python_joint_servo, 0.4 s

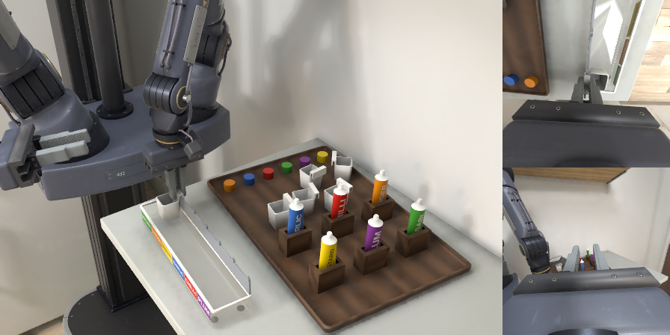R joints 1 28 -44 118 83 107 27, 417 -213 318, 42 90 15, 91 -42 0, 26. L joints -43 43 -4 121 -25 32 -121, 306 -10 76, 0 0 -100, -7 -100 0, 9. Torso joints 580. Base. Camera 1215 -418 782, -70 45 -55, 55 83 -2
right.servo_j([0.023, 0.489, -0.761, 2.056, 1.457, 1.872, 0.480])
right.gripper.move(0.026)
left.servo_j([-0.749, 0.758, -0.063, 2.103, -0.435, 0.553, -2.107])
left.gripper.move(0.009)
torso.move(0.580)
base.move(0.000, 0.000, 0.000)

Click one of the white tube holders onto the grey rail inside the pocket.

right.servo_j([0.022, 0.489, -0.760, 2.052, 1.459, 1.871, 0.486])
left.servo_j([-0.747, 0.803, -0.076, 2.102, -0.453, 0.509, -2.092])
left.gripper.move(0.000)
torso.move(0.579)
